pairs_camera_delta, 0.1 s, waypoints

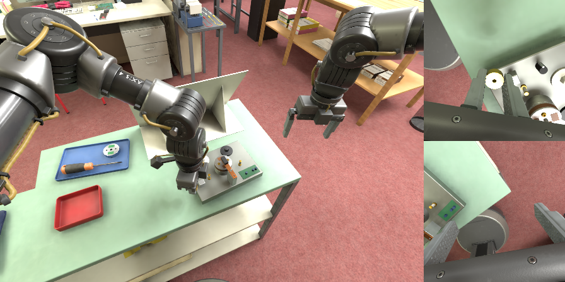R 280 -23 611, 0 66 76, 100 3 -2, 110. L -55 136 621, 1 65 76, 17 -75 64, 24. Base. Camera 649, 0 -66 -76

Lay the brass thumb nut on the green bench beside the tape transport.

R: position x=+1 y=+0 z=+0 rotation rx=+0.1 ry=+0.2 rz=-0.1 | L: position x=-31 y=+36 z=+15 rotation rx=+0.0 ry=+15.0 rz=+18.1 grip=-24 | base forward=+0 left=+0 turn_left=+0.1
